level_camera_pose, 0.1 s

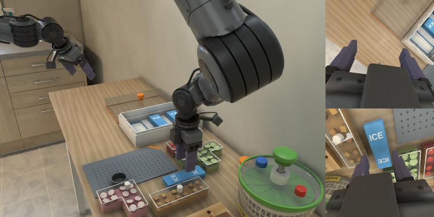R 69 502 655, 0 100 0, -38 -1 92, 51. L -315 350 1009, 27 87 42, 84 0 -54, 94. Base. Camera 575, 0 45 90, 100 0 0
R517625414500600500462499592051 L421588502527587542584500446094 B500500500

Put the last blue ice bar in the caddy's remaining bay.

R517626414500600500457499590051 L421587502
